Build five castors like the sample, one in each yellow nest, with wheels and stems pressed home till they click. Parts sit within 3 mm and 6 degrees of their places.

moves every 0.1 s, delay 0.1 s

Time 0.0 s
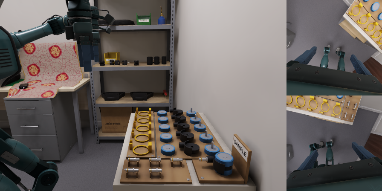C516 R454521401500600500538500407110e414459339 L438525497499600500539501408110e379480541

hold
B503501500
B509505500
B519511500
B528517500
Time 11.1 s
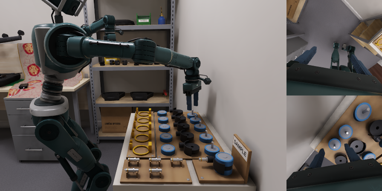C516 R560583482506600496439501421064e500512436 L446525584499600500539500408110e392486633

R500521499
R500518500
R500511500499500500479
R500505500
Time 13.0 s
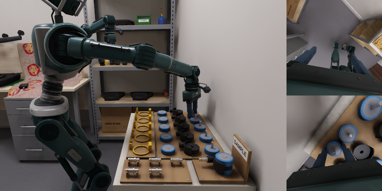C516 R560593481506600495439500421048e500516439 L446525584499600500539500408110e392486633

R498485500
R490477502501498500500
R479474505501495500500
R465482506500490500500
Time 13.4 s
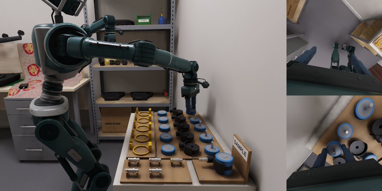C516 R557585482506600496441500420048e499513436 L446525584499600500539500408110e392486633

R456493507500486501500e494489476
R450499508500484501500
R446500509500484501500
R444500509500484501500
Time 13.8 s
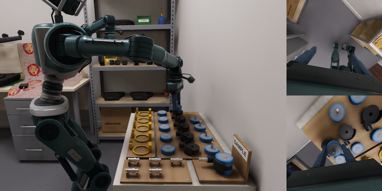C516 R534582486507600497461500408048e496508423 L446525584499600500539500408110e392486633

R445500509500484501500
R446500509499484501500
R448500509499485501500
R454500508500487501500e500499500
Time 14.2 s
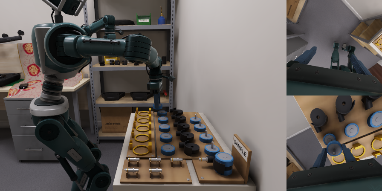C516 R514582490508600498482499402048e494508420 L446525584499600500539500408110e392486633

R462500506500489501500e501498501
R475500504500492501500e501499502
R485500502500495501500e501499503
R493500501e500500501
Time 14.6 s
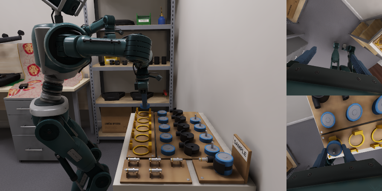C516 R500582493507600499496499400048e494508420 L446525584499600500539500408110e392486633

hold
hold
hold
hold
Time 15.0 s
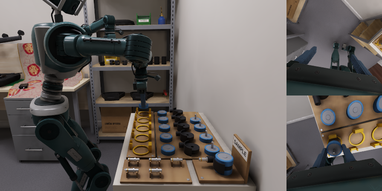C516 R499582493507600499497499400048e494508420 L446525584499600500539500408110e392485633

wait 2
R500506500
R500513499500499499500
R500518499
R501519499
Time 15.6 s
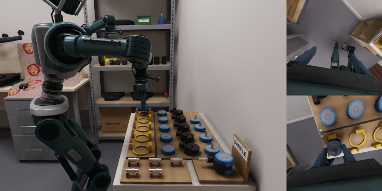C516 R499585493507600499498499400048e494509421 L446525584499600500539500408110e392485633

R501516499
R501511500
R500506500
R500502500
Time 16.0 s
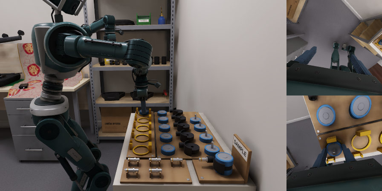C516 R500592493508600499498499400048e495512421 L446525584499600500539500408110e392485633

L500500500
hold
R500502500500500500510
R500502500500500500507
R500501500
